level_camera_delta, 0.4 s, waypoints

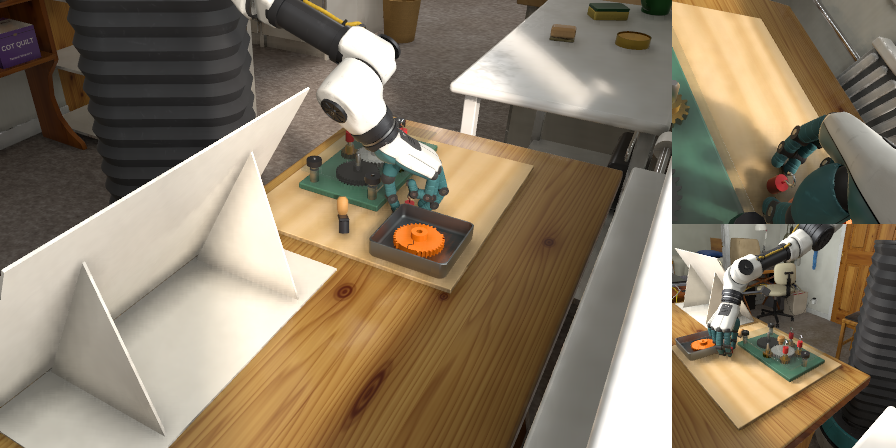R 122 528 847, 0 100 1, 100 0 8, 29, tips 15 25 124, 24 69 125, 7 69 125, -10 40 66, -21 39 60. Base. Camera 550, 0 56 83, 100 -1 0

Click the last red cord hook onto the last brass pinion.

R498499500500500500499t500500500i500500500m500500500r500500500l501501500 B500500500
